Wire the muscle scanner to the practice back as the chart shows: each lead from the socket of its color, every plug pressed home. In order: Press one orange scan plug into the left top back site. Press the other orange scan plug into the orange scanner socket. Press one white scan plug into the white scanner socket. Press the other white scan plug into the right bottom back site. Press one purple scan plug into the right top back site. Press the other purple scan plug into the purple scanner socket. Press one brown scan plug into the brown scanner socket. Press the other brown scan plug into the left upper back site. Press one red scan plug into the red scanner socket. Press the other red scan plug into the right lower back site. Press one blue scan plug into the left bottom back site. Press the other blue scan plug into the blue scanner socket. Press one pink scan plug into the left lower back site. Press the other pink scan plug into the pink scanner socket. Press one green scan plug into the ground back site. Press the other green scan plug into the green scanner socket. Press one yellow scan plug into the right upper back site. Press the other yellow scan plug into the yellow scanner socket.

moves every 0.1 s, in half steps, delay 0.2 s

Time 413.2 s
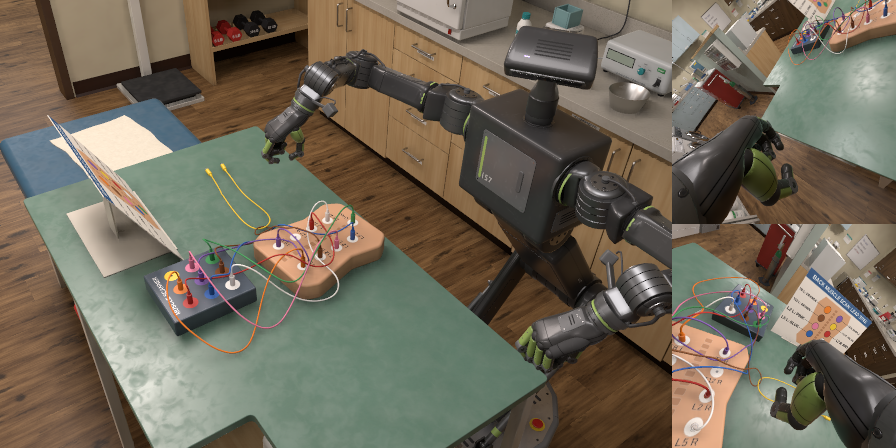C539 R465723592500600500408500461011t518528606i518566608m506543574r490540566l479539559e514699667 L587723437500600500600500495012t518472606i517434608m506456574r490459566l479461560e676702459

B504445481
B503451483
B502458486
B502468489
B501481493
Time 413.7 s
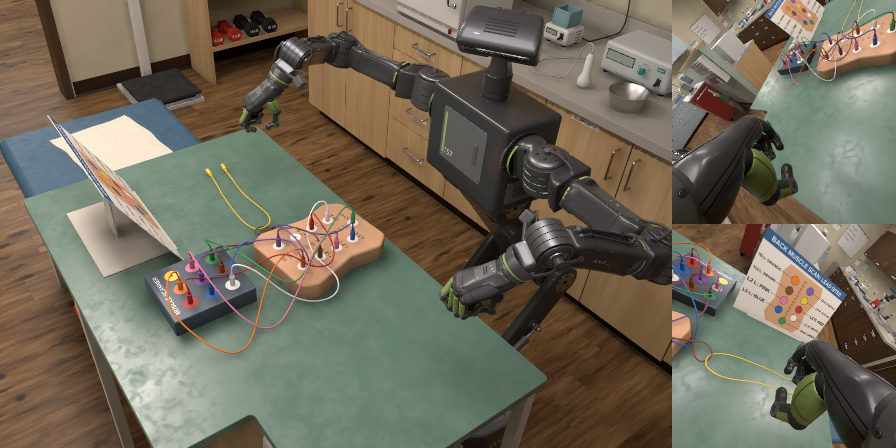C539 R448723627500600500405500468011t518528606i518566608m506543574r490540566l479539559e502699699 L559723465500600500599500488012t518472606i517434608m506456574r490459566l479461560e650702480

B501492497
B502492498
B504482494
B506470490
B508458486
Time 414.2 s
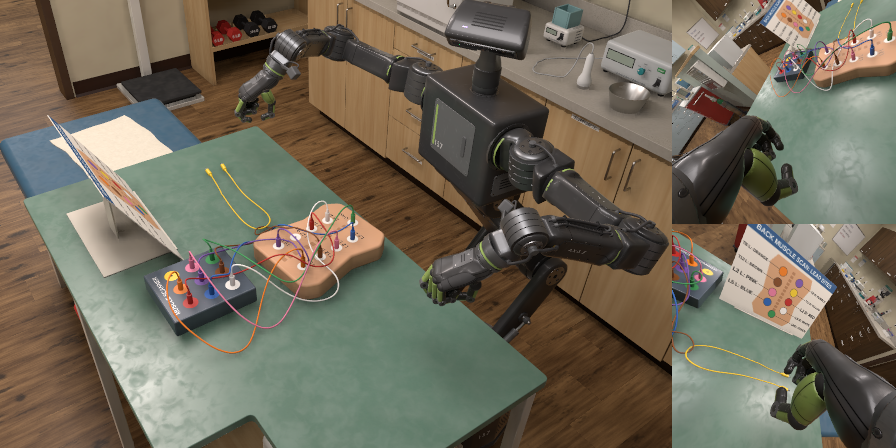C539 R445722636499600500405499470011t518528606i518566608m506543574r490540566l479539559e499699710 L552724471500600500599500486012t518472606i517434608m506456574r490459566l479461560e641702488

B510449483
B511444481
B511443481
B511445482
B510449483
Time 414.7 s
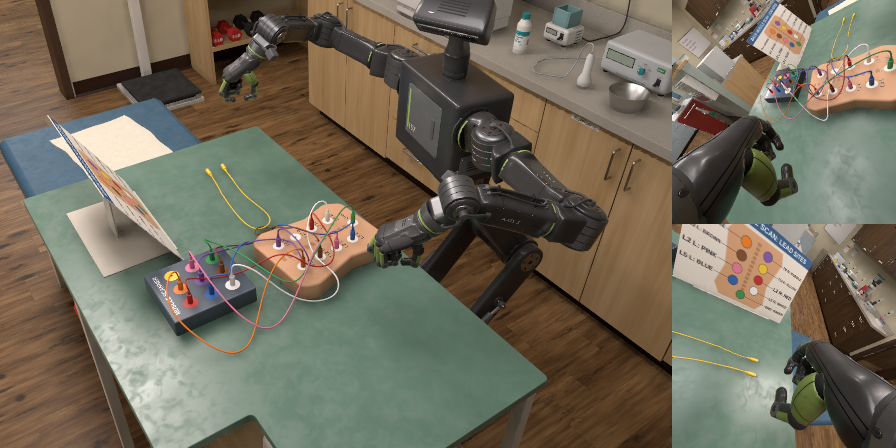C539 R429723669500600500403500476011t518528606i518566608m506543574r490540566l479539559e490699735 L526722497500600499598500480012t518472606i517434608m506456574r490459566l479461560e619702504

B508455484
B507464487
B505475491
B503487496
hold
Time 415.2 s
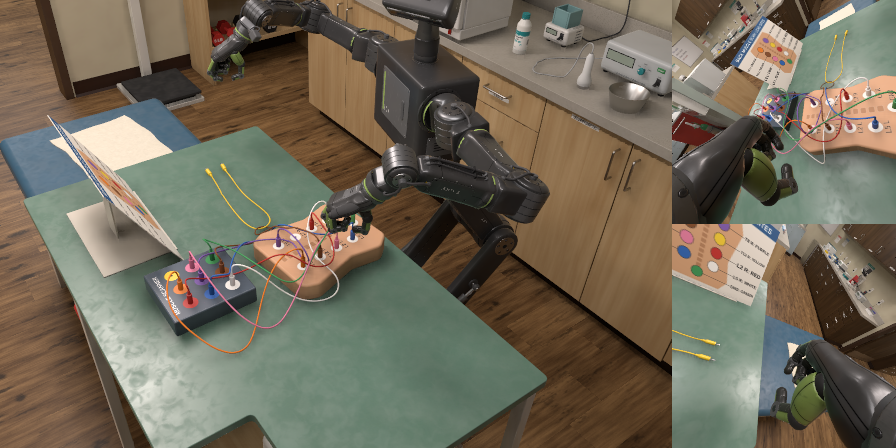C539 R418723698500600499402500482011t518528606i518566608m506543574r490540566l479539559e481699762 L504722521500600499597500474012t518472606i517434608m506456574r490459566l479461560e596702524

hold
hold
hold
hold
hold
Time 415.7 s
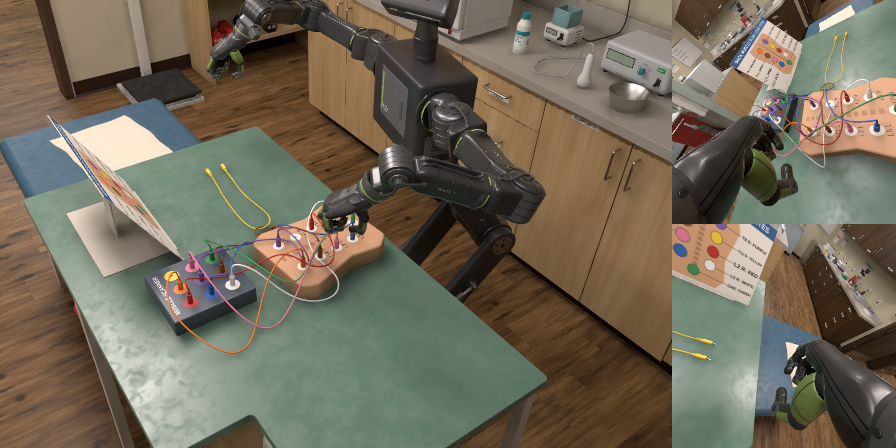C539 R418722698500600500402500482011t518528606i518566608m506543574r490540566l479539559e480699765 L504723521500600500597500474012t518472606i517434608m506456574r490459566l479461560e593702527

hold
hold
L501498503t499499500i500502500
L489500524500498500500t500498499i501502499
L472502551502496501500t500495499i501505498m500500498r500500498l500499498
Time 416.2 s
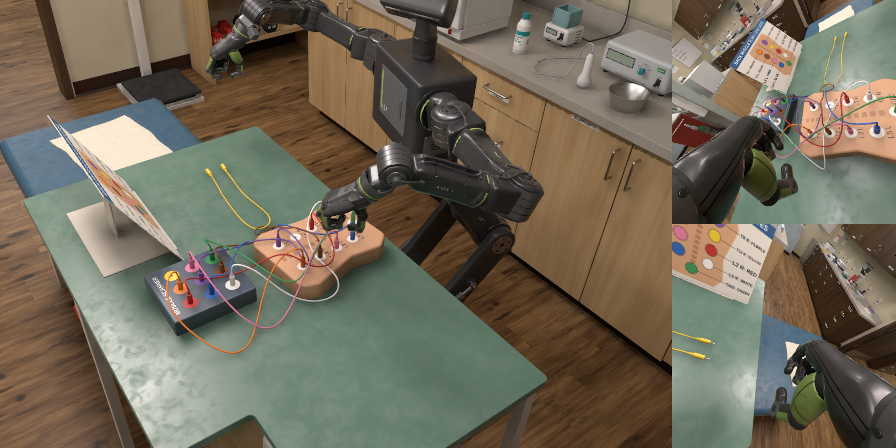C539 R417723699500600500402500482011t518528606i518566608m506543574r490540566l479539559e480699765 L503723522500600500597500474012t518472606i517434608m506456574r490459566l479461560e593702527

L455504574503494499500t500499500i500501500m500500501r500500501l500499500
L445506592503492497500m500500501
L442508599505490498500m500500501l500500501
L442508599506488501500i500499500
L443506597506488501500
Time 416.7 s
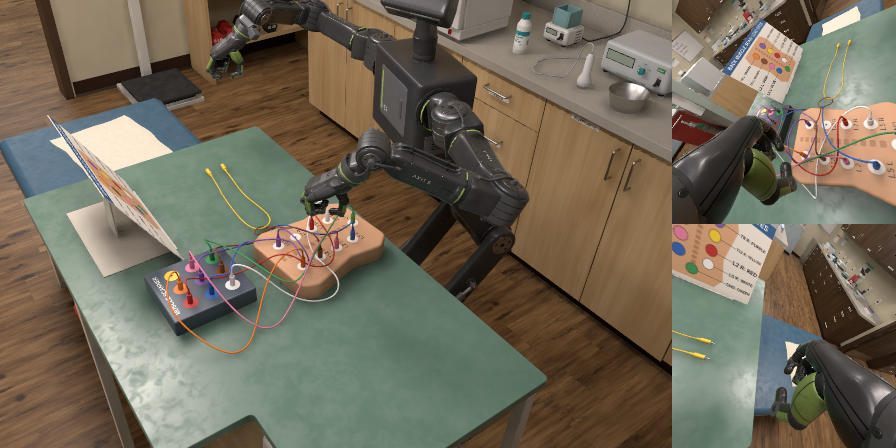C539 R417723699500600500402500482011t518528606i518566608m506543574r490540566l479539559e480699765 L492725540501600502598499479009t517470606i518436608m506457574r490459566l478460560e585704525

L443506597506486501500e418506498
L442508599507486499500
L442508599509486500500
L443508597508484501500
L443508597506484501500
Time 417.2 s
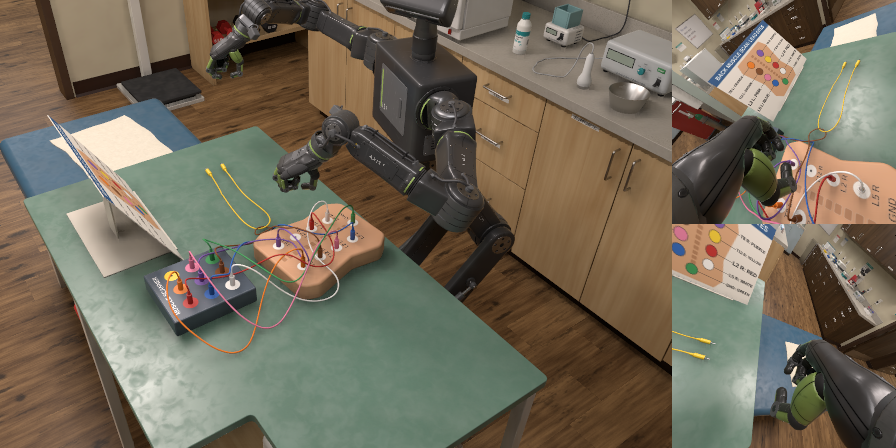C539 R417723699500600500402500482011t518528606i518566608m506543574r490540566l479539559e480699765 L475727567501600508600499492009t517470606i518436608m506456574r490459566l478461560e562707524

L444508598507484499500e399498533
L444508598508482501500
L444508595508482501500
L444510595508484501500
L444512595508484501500
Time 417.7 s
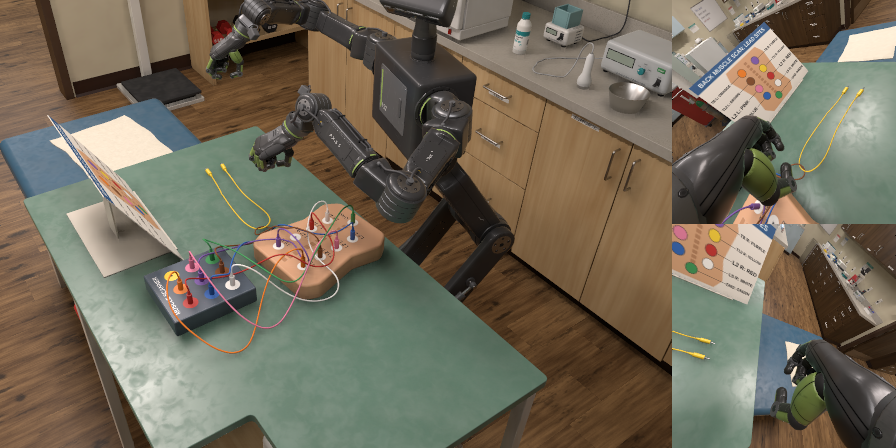C539 R417723699500600500402500482011t518528606i518566608m506543574r490540566l479539559e480699766 L458730594499599515600499508009t517470606i518436608m506456574r490459566l478461560e534708532

L444514595507484503500
L444516595507484503500
L446518594507484503500e434504578
L447522592507484503500e441504581
L445524592507484503500e448510586
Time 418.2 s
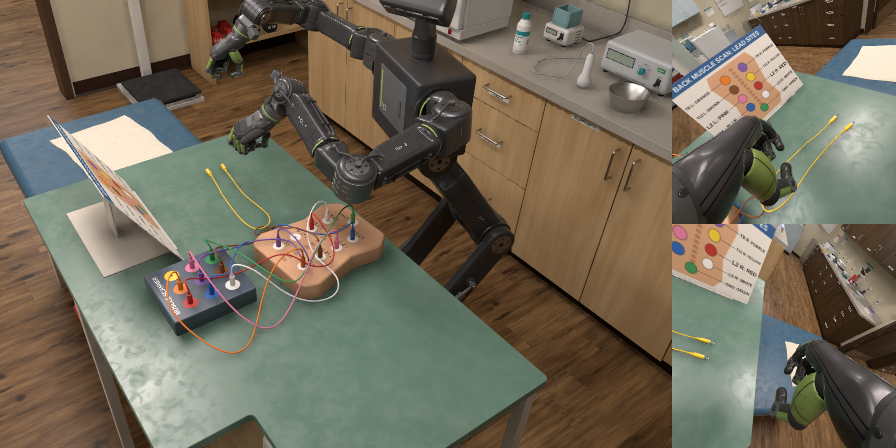C539 R417723699500600500402500482011t518528606i518566608m506543574r490540566l479539559e480699766 L441734621495597522597499523009t517470606i518436608m506456574r490459566l478461560e510710552

L446530590507486503500e454516591
L449542587507488503500e464520589
L459562571505488502500e475532579
L469580554505488502500e483526562
L480588535505490504500e492514538
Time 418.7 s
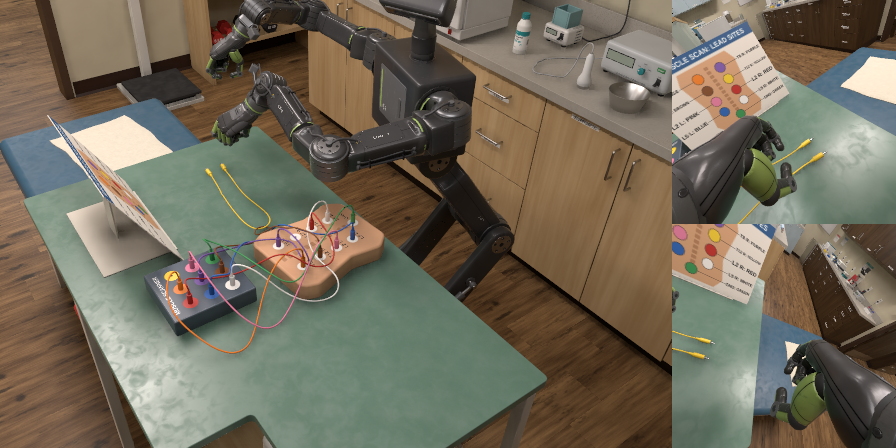C539 R417723699500600500402500482011t518528606i518566608m506543574r490540566l479539559e480699765 L425744646490596527593499536009t517470606i518436608m506456574r490459566l478461560e496712576

L490584517503494503500e497520525
L496570505504496502500e502530514
L499552502e505530509
L502526501e501514507
L504508500
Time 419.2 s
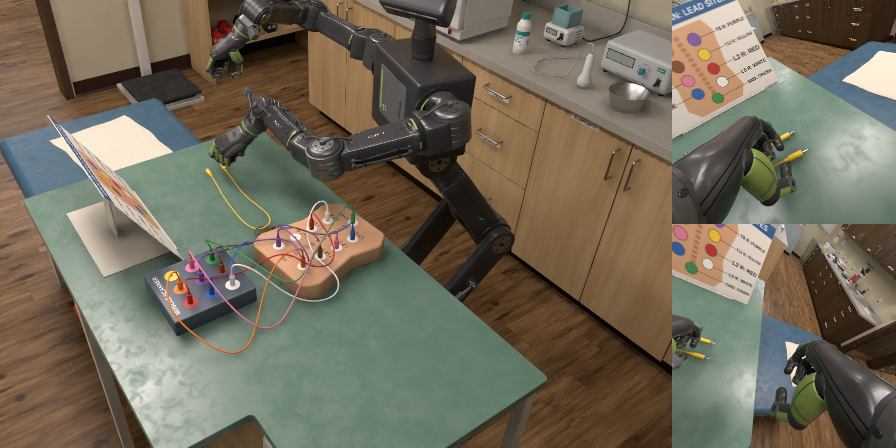C539 R417723699500600500402500482011t518528606i518566608m506543574r490540566l479539559e480699765 L420766653487595530591499542009t517470606i518436608m506456574r490459566l478461560e494719586

hold
hold
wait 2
L502496496
hold
L503496497
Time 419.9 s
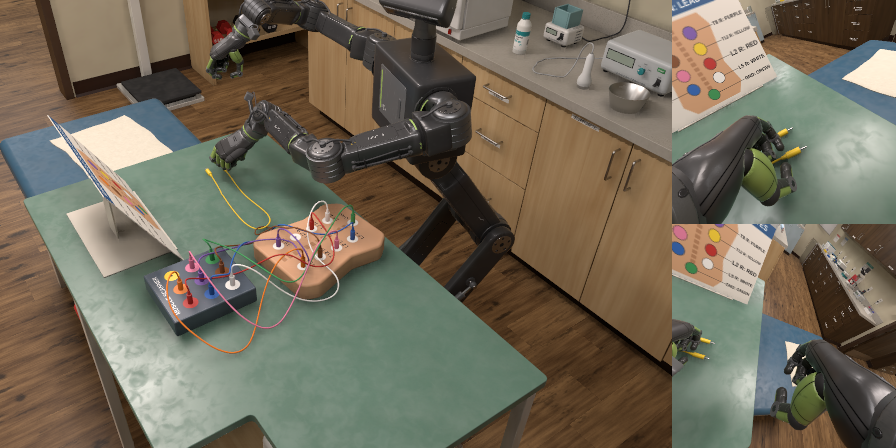C539 R417723699500600500402500482011t518528606i518566608m506543574r490540566l479539559e480699765 L420768654487595530591500542009t517470606i518436608m506456574r490459566l478461560e494721587

hold
hold
L503498499
L501504498499498502500
L496514494499496502500
L494520489500496500500
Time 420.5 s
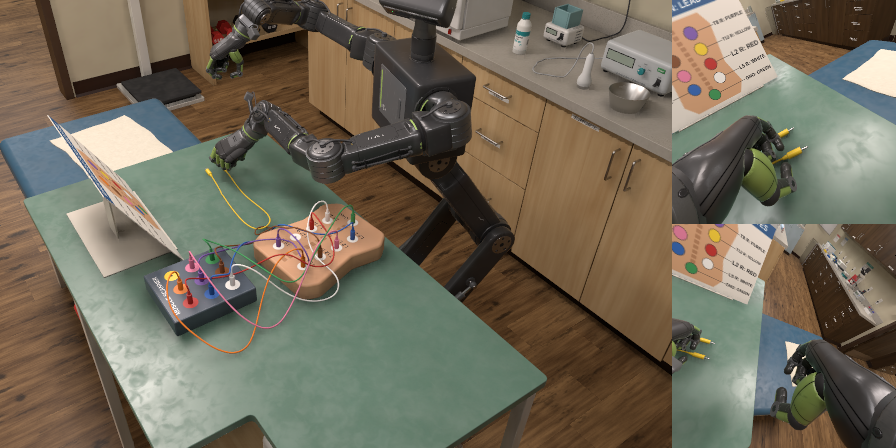C539 R417723699500600500402500482011t518528606i518566608m506543574r490540566l479539559e480699765 L420768653486595530591500542009t517470606i518436608m506456574r490459566l478461560e494721586

L492522488
L494520489
L497516492
L502512496
L504510500
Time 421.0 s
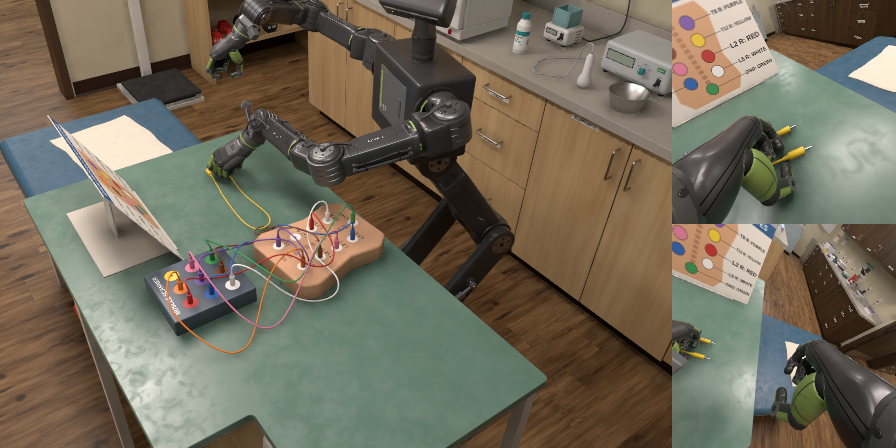C539 R417723699500600500402500482011t518528606i518566608m506543574r490540566l479539559e480699765 L418774651486595529590500544009t517470606i518436608m506456574r490459566l478461560e495724587

L504506500
hold
hold
Lt500496501i500505501
hold
Li500505500
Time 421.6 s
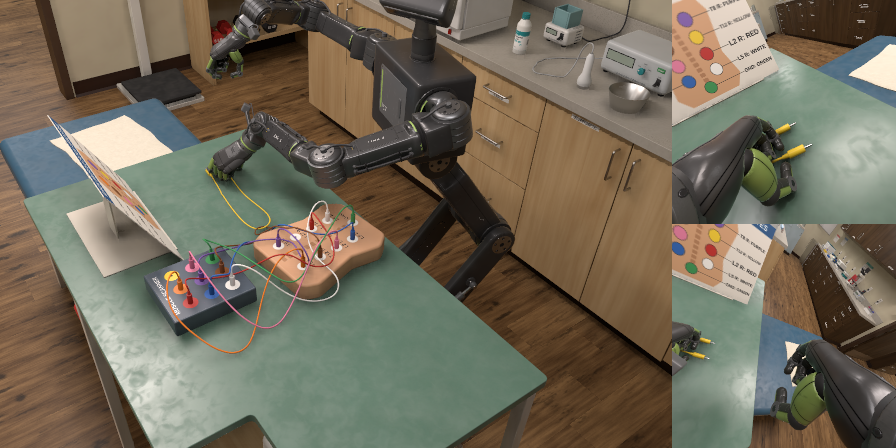C539 R417723699500600500402500482011t518528606i518566608m506543574r490540566l479539559e480699765 L418776651485595529590500544009t517470606i518436607m506456574r490459566l478461560e495725587

Lt500498500i501505500
Lt500498500i501505500
Li501505500
Lt499497500i500505500
Li500504500
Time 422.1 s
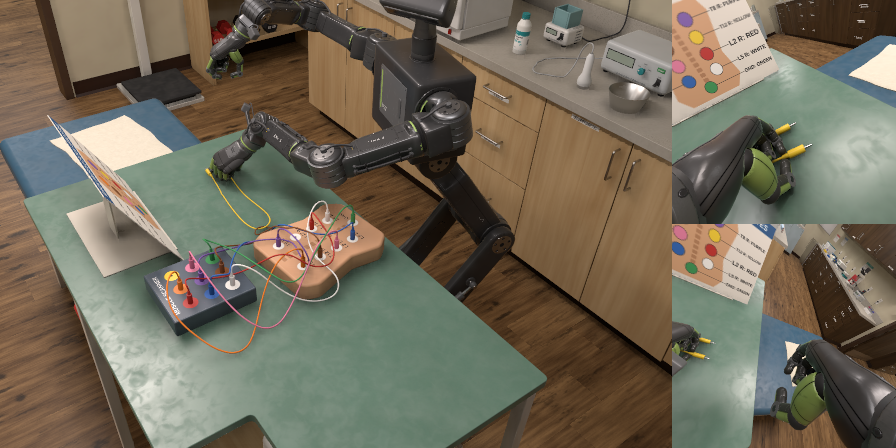C539 R417723699500600500402500482011t518528606i518566608m506543574r490540566l479539559e480699765 L418776651485595529590500544000t518465606i519444608m506457574r490459566l478461560e495725587

Lt500502500i499500500
Lt500496498i501505498m500500499r500500498l501500499
Lt501491495i502509494m500500497r500500497l501500497
Lt501487494i502512493
Li502511493m500500497r500500497l501500497
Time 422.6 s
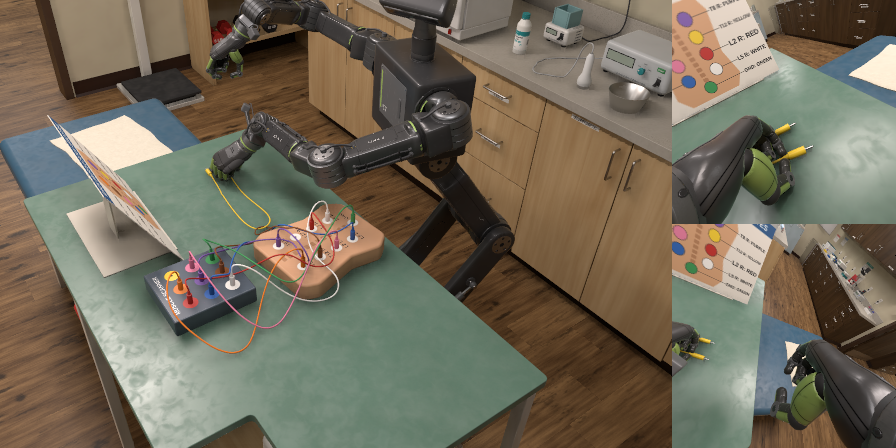C539 R417723699500600500402500482011t518528606i518566608m506543574r490540566l479539559e480699765 L418776651485595529590500544000t518464605i519447607m506457573r490459566l479461559e495725587

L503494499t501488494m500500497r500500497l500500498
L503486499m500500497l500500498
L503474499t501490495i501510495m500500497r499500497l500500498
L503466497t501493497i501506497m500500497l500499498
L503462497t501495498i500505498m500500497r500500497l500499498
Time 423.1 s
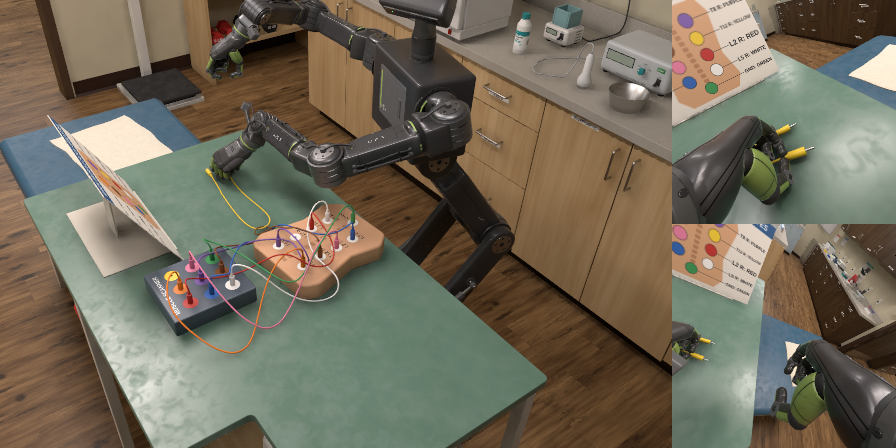C539 R417723699500600500402500482011t518528606i518566608m506543574r490540566l479539559e480699765 L418774651486595529590500544000t517463606i520448607m506457569r491460561l479460555e495725587

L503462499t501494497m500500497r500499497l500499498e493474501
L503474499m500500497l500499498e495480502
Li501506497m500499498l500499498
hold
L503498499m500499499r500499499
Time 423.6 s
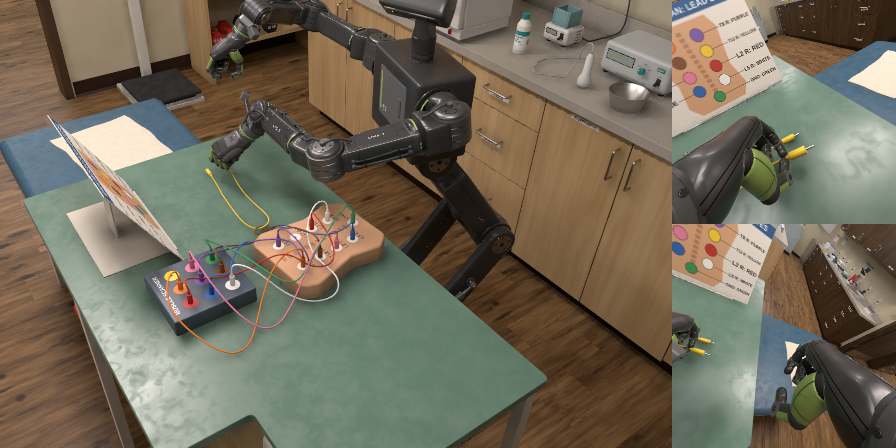C539 R417723699500600500402500482011t518528606i518566608m506543574r490540566l479539559e480699765 L418767651486595529590500544000t517463606i519448607m506456564r490459557l478459552e494720586

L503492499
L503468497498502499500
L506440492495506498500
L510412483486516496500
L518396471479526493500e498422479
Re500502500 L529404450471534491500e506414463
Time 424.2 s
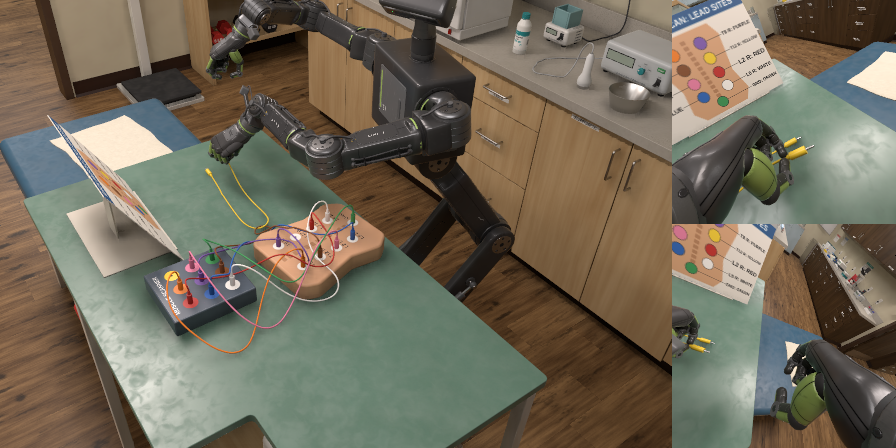C539 R417723699500600500402500482011t518528606i518566608m506543574r490540566l479539559e480699765 L418760650487595527591500542000t517463606i519449608m506455563r490458556l478458551e494716585

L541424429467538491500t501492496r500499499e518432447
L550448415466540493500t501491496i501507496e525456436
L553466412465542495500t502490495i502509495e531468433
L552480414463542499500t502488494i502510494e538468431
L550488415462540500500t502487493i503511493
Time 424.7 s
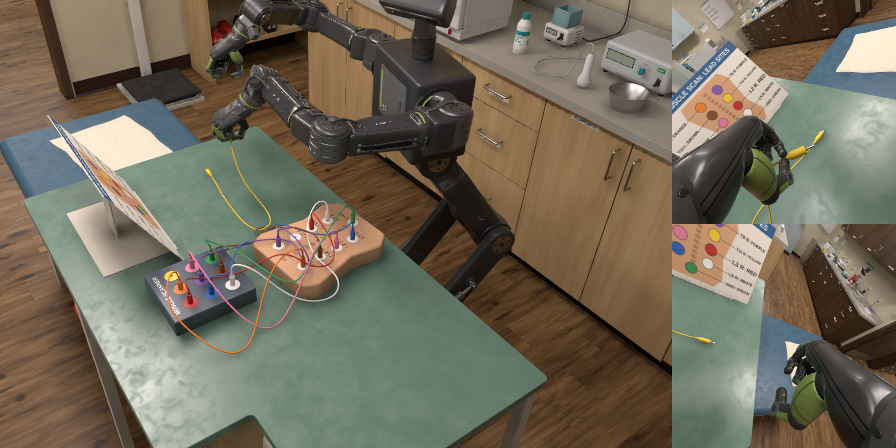C539 R417723699500600500402500482011t518528606i518566608m506543574r490540566l479539559e480699765 L428738634499600502599501512000t517463606i519448608m506455563r490457556l478458551e497698572

L548490419463540505500t502486492i503513492
L550492419464540508500
L551496418465540510500t502487493i503511493
L551498418466542511500t502488494
L551498418469542515500t502490494i502509494e584500426
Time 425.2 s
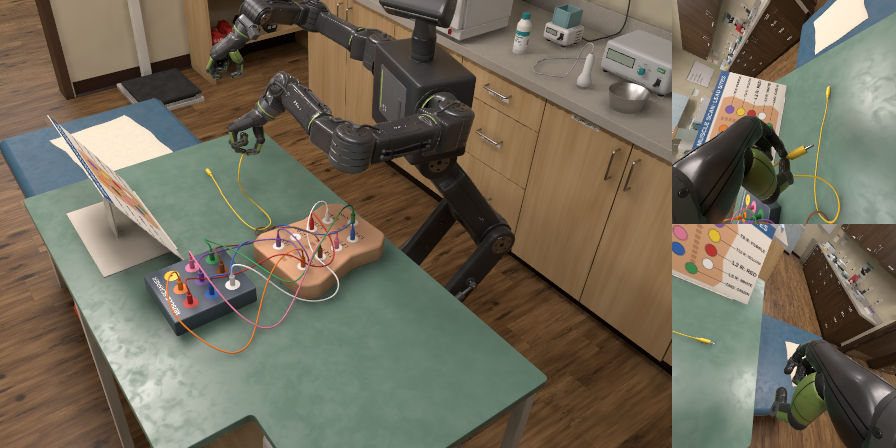C539 R417723699500600500402500482011t518528606i518566608m506543574r490540566l479539559e480699765 L441735610490594469596501472000t517463607i519449608m506455563r490457556l478458551e510692553

L552500416469540519500t501492496i501506496e597504428
L556500411470540522500
L557502408472540522500
L560508402474538523500
L560512402478536523500
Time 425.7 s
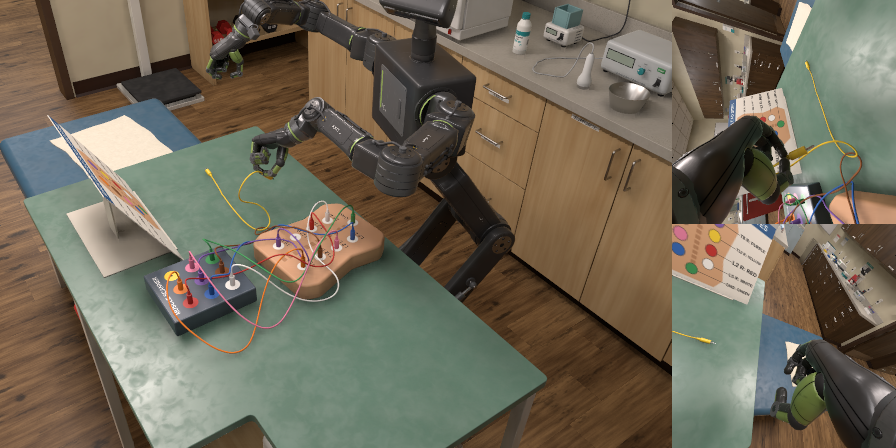C539 R417723699500600500402500482011t518528606i518566608m506543574r490540566l479539559e480699765 L454734586460577451578501437000t517463607i519449608m506455563r490457556l478458551e536694532

L554530415484530521500i502507496
L542544431487524518500
L523550460491514511500i501507496
L507546485496506505500
L501528498
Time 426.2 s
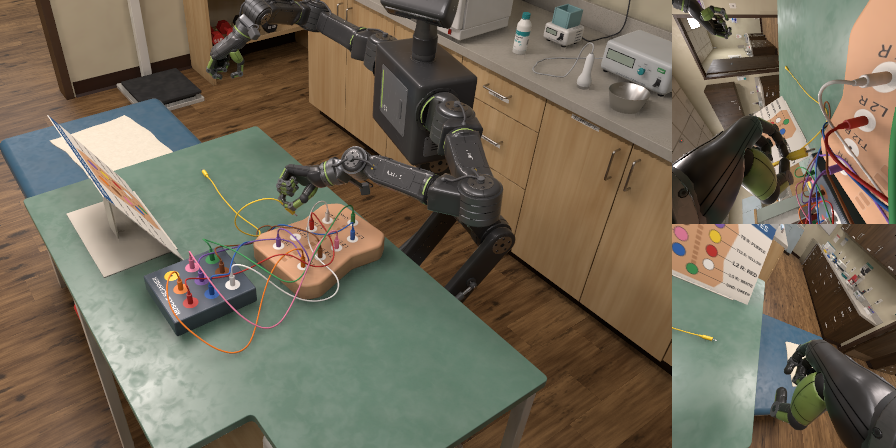C539 R417723699500600500402500482011t518528606i518566608m506543574r490540566l479539559e480699765 L467740563431557455554500416000t517463607i523449608m506455563r490457556l478458551e575703524

L502508501
hold
hold
hold
hold
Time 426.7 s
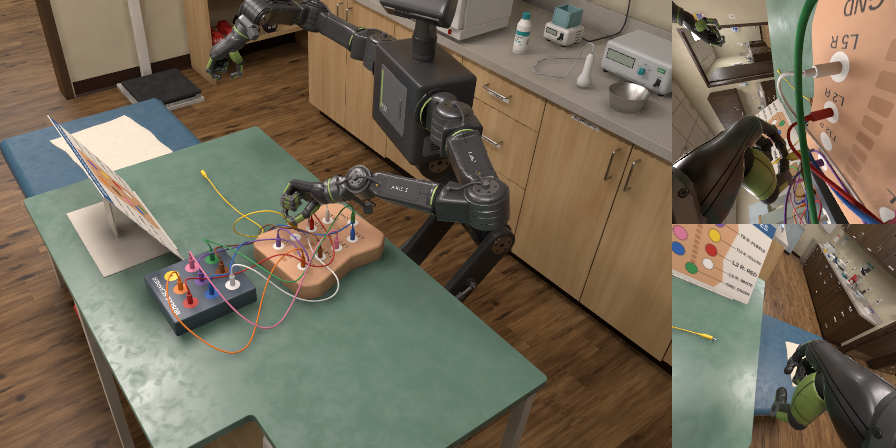C539 R417723699500600500402500482011t518528606i518566608m506543574r490540566l479539559e480699765 L468747561429555456552500415000t516463607i521449608m506455563r490457556l478458551e578705524

L501498503
hold
hold
hold
L499476502500498500500
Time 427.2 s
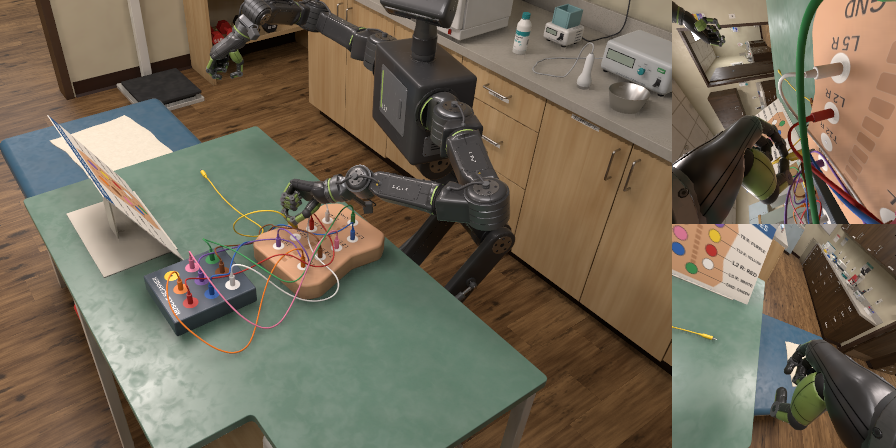C539 R417723699500600500402500482011t518528606i518566608m506543574r490540566l479539559e480699765 L468747561429555456552500415000t516463607i521449608m506455563r490457556l478458551e578705524

L489454504500494500500
L471446506500478500500e448482498
L450448508500462500500e405480501
L438460511500454500500i500507495e377482510
L435476512499454502500t502491495i500509494
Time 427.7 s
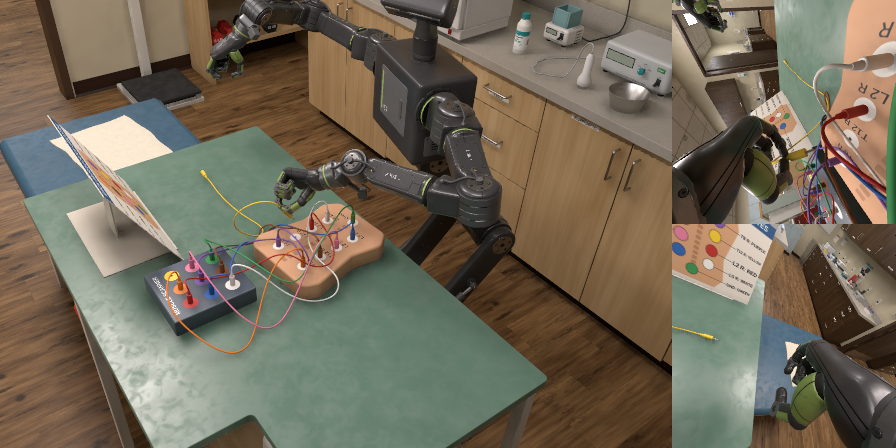C539 R417723699500600500402500482011t518528606i518566608m506543574r490540566l479539559e480699765 L463738561434555448562500421000t516463607i521449608m506455563r490457556l478458551e573703524

L438488511497458501500t503489494i501510493
L444496512497464501500t503488493i501511492
L453498512499472502500t503487492i501512491
L464498508499482502500t503485492i502513491
L479498502499490502500t503487493i502512492
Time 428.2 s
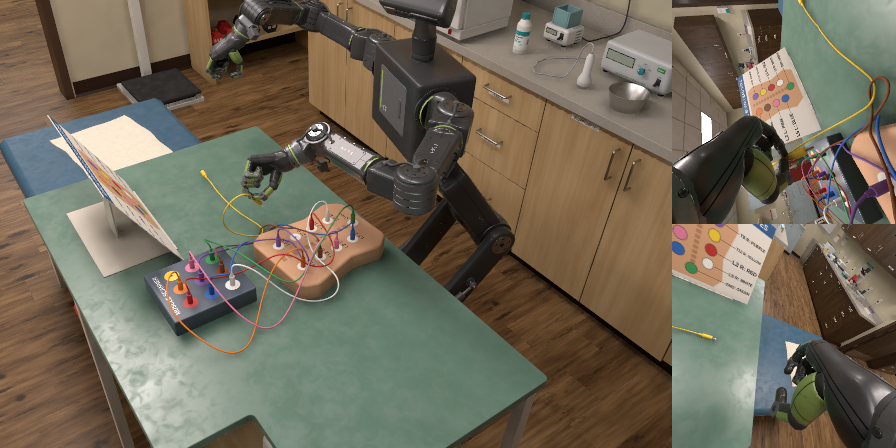C539 R417723699500600500402500482011t518528606i518566608m506543574r490540566l479539559e480699765 L447733564458554427587500450000t516463607i520449608m506455563r490457556l478458551e541700529

Lt503489494i502510493
Lt502493496i501507495
hold
hold
hold
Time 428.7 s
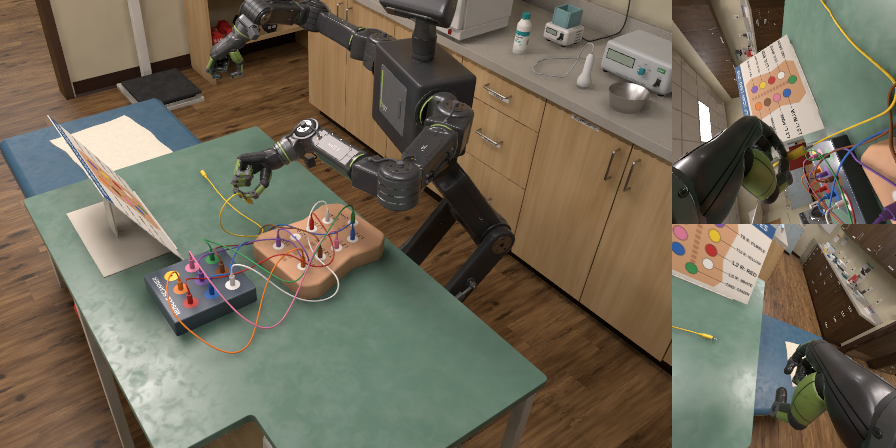C539 R417723699500600500402500482011t518528606i518566608m506543574r490540566l479539559e480699765 L443733564463554424590500456000t516463607i519449608m506455563r490457556l478458551e533701533

L503500499
hold
hold
L503498499
hold
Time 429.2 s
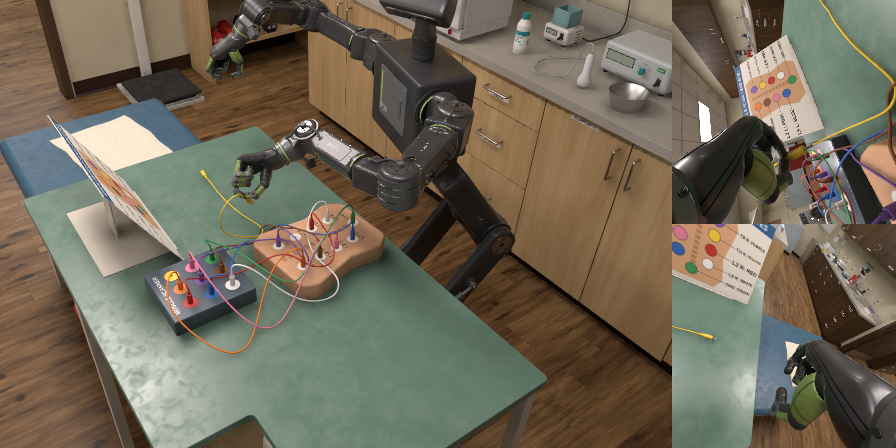C539 R417723699500600500402500482011t518528606i518566608m506543574r490540566l479539559e480699765 L443734564463554424590500456000t516463607i519449608m506455563r490457556l478458551e533701533

hold
B496499504
B485497517
B470493534
B457490547
B450488555
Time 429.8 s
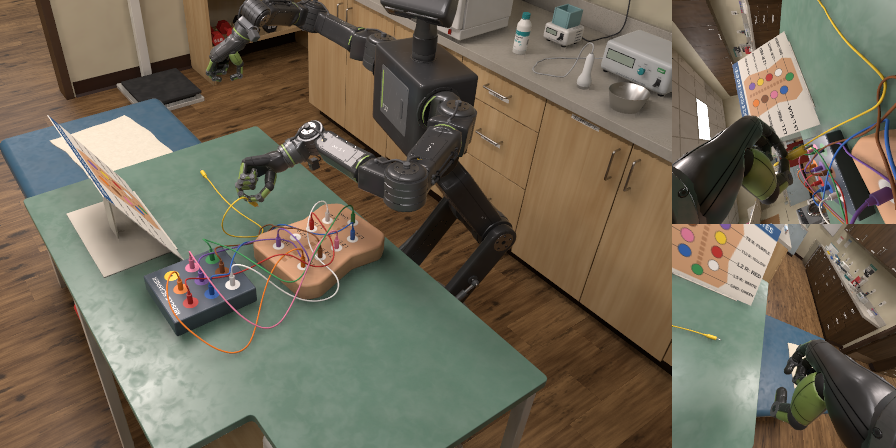C539 R418724696501600500402501479011t518528606i518566608m506543574r490540566l479539559e480699765 L449735562466554423591500459000t516463607i519449608m506455563r490457556l478458551e538701534

B448488556
B453489551
B464492540
B479495525
hold
